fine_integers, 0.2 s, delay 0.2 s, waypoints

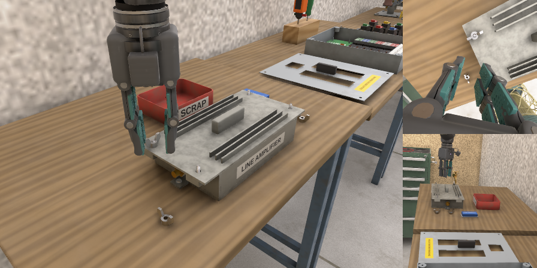R 720 -40 118, 0 0 -100, -81 -59 0, 30. Camera 466 253 352, 44 -73 -52, -86 -51 -1
72018,-4041,11773,-27944,14287,36,3000

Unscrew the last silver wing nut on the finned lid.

75503,-7637,11783,-21735,22713,-9,3000
